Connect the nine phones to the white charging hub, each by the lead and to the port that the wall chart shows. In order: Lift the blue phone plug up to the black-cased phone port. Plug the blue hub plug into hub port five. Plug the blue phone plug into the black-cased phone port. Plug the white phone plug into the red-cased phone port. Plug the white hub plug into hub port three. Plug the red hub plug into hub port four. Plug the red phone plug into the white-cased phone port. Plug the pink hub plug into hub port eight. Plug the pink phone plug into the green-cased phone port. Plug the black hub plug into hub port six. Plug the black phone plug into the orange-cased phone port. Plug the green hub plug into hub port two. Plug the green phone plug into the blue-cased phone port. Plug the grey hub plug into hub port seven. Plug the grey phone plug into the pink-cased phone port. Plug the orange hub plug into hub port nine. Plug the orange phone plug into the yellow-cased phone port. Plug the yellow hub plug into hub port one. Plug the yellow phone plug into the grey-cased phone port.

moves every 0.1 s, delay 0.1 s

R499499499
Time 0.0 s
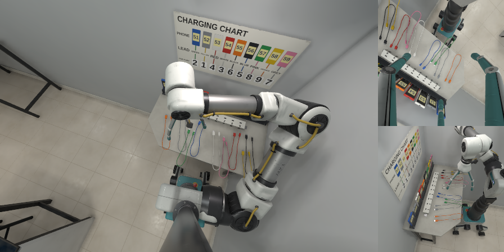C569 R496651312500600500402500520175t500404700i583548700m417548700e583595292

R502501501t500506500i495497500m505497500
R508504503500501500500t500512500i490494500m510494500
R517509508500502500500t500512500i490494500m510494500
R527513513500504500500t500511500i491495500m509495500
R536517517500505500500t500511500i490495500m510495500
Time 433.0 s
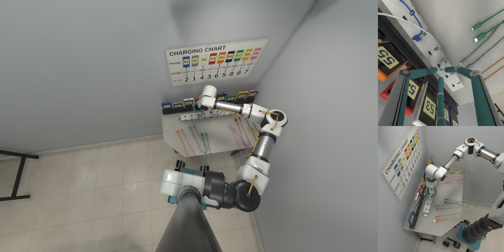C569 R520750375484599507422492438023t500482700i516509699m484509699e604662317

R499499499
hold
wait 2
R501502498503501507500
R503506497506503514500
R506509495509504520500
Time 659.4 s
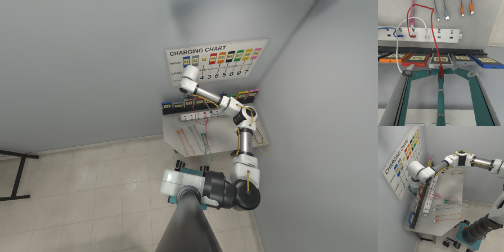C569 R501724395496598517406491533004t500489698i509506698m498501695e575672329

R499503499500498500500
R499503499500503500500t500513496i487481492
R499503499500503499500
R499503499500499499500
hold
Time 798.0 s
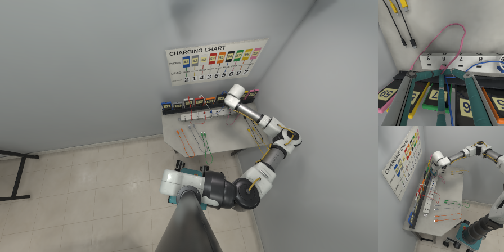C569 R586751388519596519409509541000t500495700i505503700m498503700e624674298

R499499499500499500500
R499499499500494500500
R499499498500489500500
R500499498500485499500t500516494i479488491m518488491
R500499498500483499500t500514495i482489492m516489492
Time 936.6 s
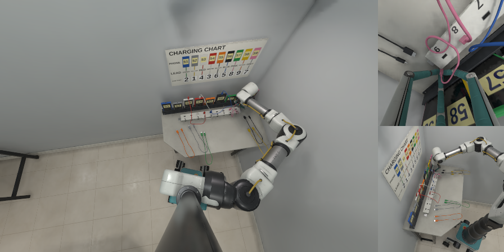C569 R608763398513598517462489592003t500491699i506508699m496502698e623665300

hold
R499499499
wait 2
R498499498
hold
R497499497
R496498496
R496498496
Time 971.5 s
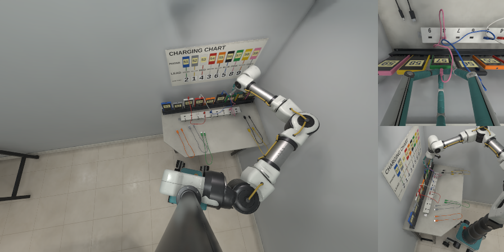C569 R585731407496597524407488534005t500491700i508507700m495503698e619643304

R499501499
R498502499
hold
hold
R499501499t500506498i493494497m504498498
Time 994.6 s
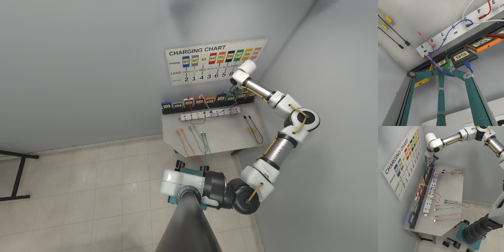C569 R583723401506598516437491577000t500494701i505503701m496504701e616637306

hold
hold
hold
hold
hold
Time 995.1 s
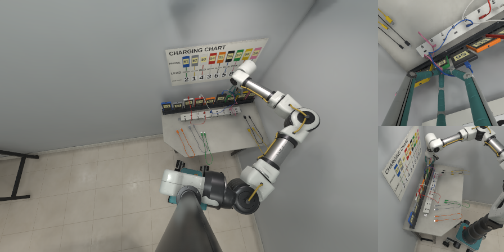C569 R583723401506598516437491577000t500494701i505504701m496504701e616637306

hold
hold
hold
hold
hold
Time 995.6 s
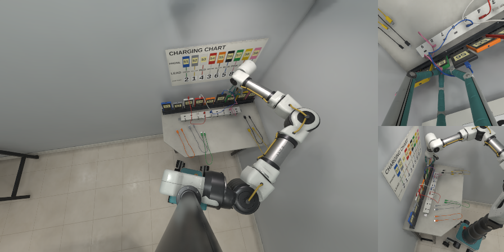C569 R583723401506598516437491577000t500494701i505504701m496504701e616637306

R500500496499495500500
R502500493497490500500
R504502489496484501500
R505502488495482501500
R505504488496482501500
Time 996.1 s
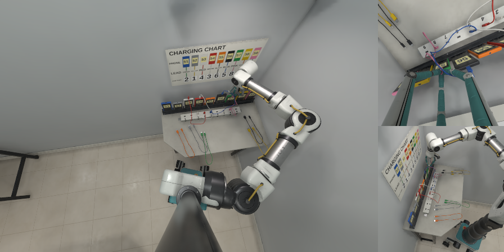C569 R584724399504599514428493569000t500494701i505504701m496503701e617638305

R504506490496485501500
R502509493497490500500
R501511496498494500500
R500509501498497500500
R499505505
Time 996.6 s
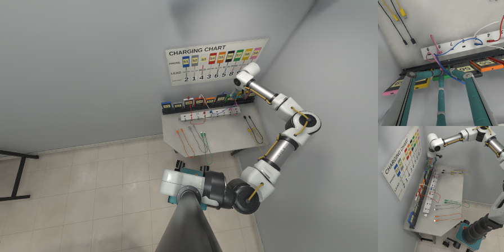C569 R585728396501600509417496555000t500494701i505504701m496504701e619640304

R499500509e490500510
R498498511499500500500
R499496511
R498495510
R499496510
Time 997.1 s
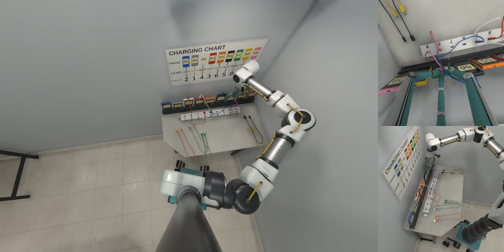C569 R585728400500600507416496555000t500494701i505504701m495504701e615640308

R499495509
R498496509
R498496508
R498496507
R498496506
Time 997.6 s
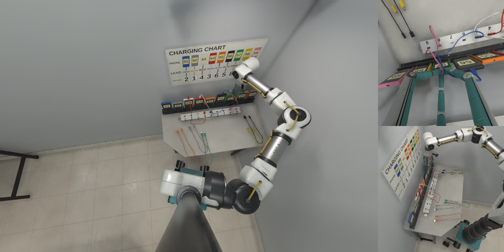C569 R585727404500600507417496555000t500494701i505504701m495504701e611641311

R499496505
R499496503
R499494501
R498492500
R498490499
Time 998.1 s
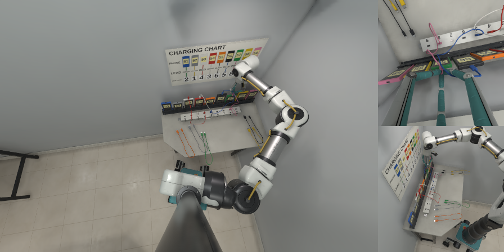C569 R585725406500600507416496555000t500494701i505504701m495504701e610641312

R498491499
R498493499
hold
hold
hold
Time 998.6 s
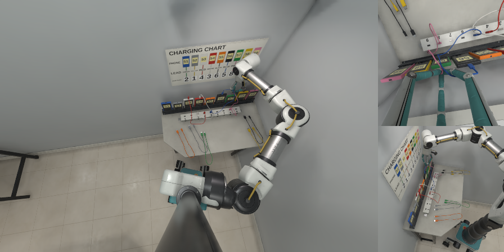C569 R585723406500600507416496555000t500494701i505504701m495504701e610640312

hold
hold
hold
hold
hold
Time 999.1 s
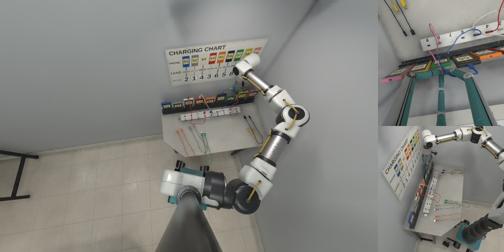C569 R585723406500600507417496555000t500494701i505504701m495504701e610640312

hold
hold
hold
hold
hold
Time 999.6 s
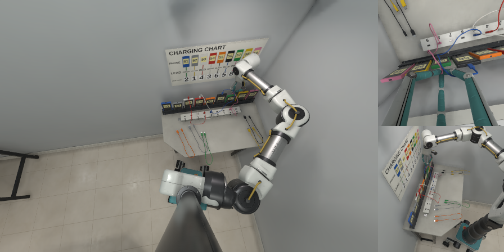C569 R585723406500600507416496555000t500494701i505504701m495504701e610640312

R499499499499495500500t500516494i482489492m518488491
R499499499499490500500t500517493i481488491m519488490
R499499499499483500500m520487490
R499498499500477500500e499502502
R500498499500474500500
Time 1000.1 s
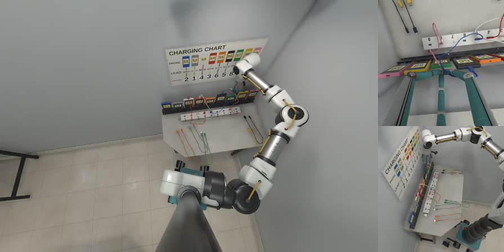C569 R585723406499600506410497544000t500494701i504504701m495504701e610640312

R500498499500473500500
R499499499500473500500
R499499499500473500500
R499499498500473500500
R500498498500474500500e499503501
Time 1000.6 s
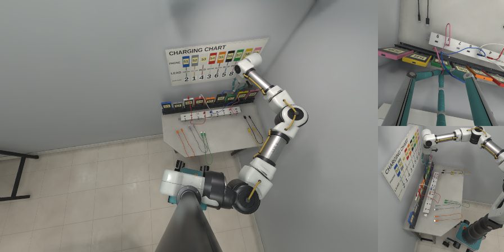C569 R585723406497600505400497504000t500494701i504504701m495503701e610641312

R500498498501473500500
R500498499501474500500
R499498499501477500500
R499499499500483500500
R499499499500490500500
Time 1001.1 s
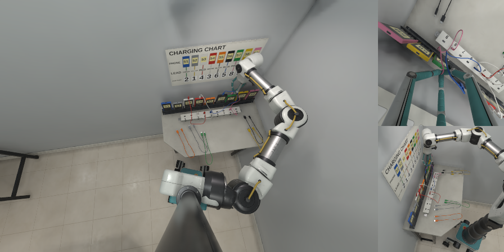C569 R586723406495600504406496465000t500494701i504504701m496503701e610643312

hold
hold
hold
hold
hold
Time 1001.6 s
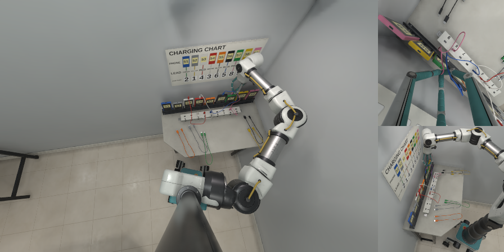C569 R586723406494600504408496461000t500494700i504504701m496503701e610643312

hold
hold
hold
hold
hold
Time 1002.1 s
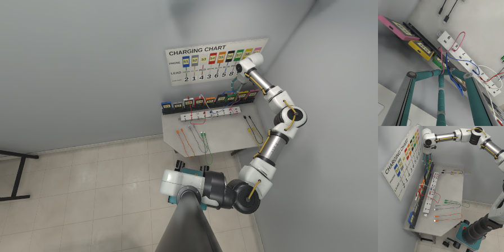C569 R586723406494600504408496462000t500494700i504504701m496503701e610643312

hold
hold
R501499499
R504499499
R507499499
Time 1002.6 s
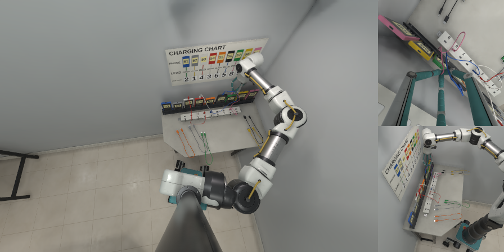C569 R586723406494600504408496462000t500494700i504504701m496503701e610643312

R509499498
R509500498
R507500499e500500499
R505501499
hold
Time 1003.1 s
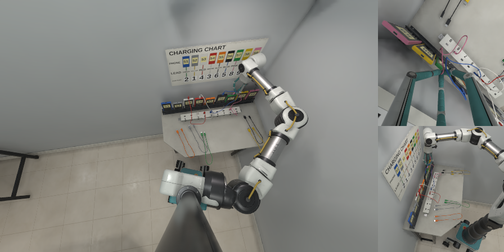C569 R590724405494600504408496462000t500494700i504504701m496503701e611644312

hold
R499499499
hold
hold
R498500499
R498501499
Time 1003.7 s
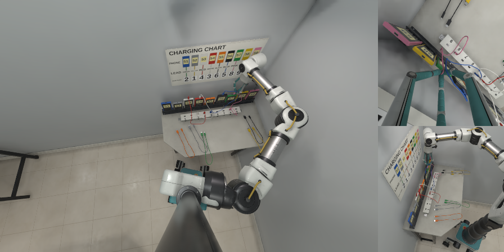C569 R590724406494600504408496462000t500494700i504504701m496503701e611643312

R498502499
R498501499
R497500499
R495499499
R493498500
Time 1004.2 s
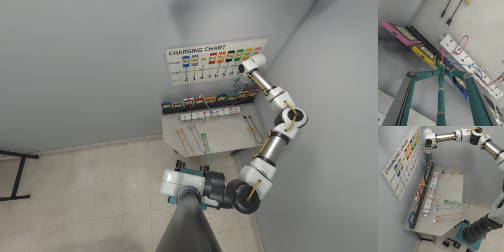C569 R590725406494600504408496462000t500494700i504504701m496503701e611644312

R493498500
R493498500
R493498500
R493498500
R494499500
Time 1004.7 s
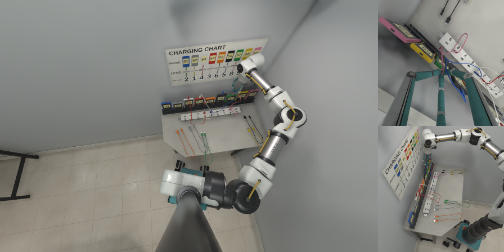C569 R588725406494600504408496462000t500494700i504504701m496503701e610644313

R496499499
hold
hold
hold
hold
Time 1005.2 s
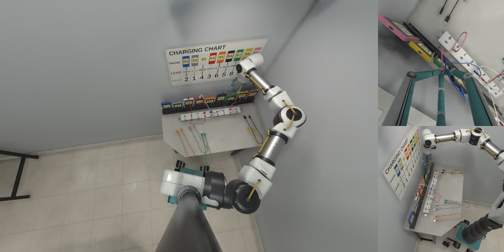C569 R587724406494600504408496462000t500494700i504504701m496503701e610644313

R497499499
R496499499
R495499499
R494499498
R494499498
R494499498
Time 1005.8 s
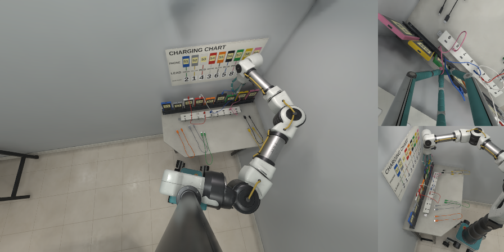C569 R586724406494600504408496462000t500494700i504504701m496503701e609644313

R495499498
R495499499
R496498499
R497498499
hold
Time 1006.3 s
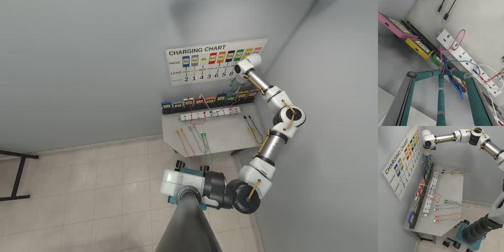C569 R584725406494600504408496462000t500494700i504504701m496503701e609644313

hold
hold
hold
hold
hold
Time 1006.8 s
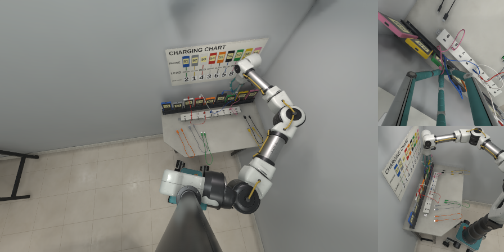C569 R584724406494600504408496462000t500494700i504504701m496503701e609644313

hold
hold
R499499499
R499500499
R500501499
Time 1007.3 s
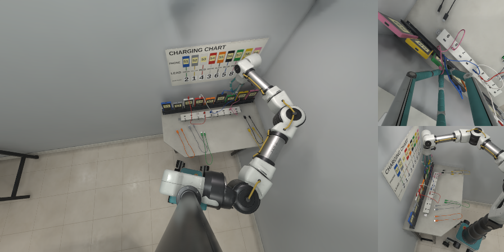C569 R584725406494600504408496462000t500494700i504504701m496503701e609644313

R500501499500500499500
R501501500
R501501500499500498500
R501502500498500498500
R500502500498500498500
